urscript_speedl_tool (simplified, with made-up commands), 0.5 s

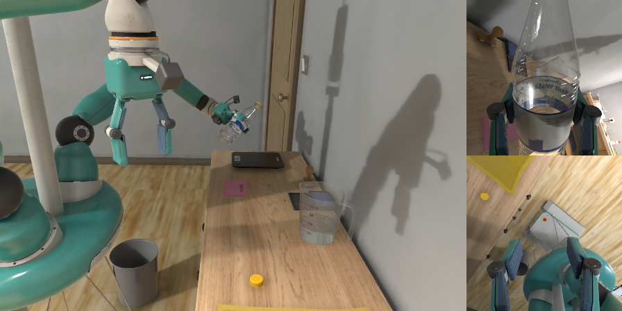R -129 175 464, 0 100 0, -76 0 -65, 58. L 47 346 1221, 73 19 -66, -24 -83 -50, 58. Camera 1356, 1 36 93, 100 -2 0

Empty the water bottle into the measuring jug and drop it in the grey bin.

right: speedl(in_tool([0.000, 0.000, 0.000, 0.00, 0.00, 0.00]), a=5)
right: rq_move(101)
left: speedl(in_tool([-0.038, -0.147, -0.244, 0.41, 0.19, 0.26]), a=5)
left: rq_move(109)
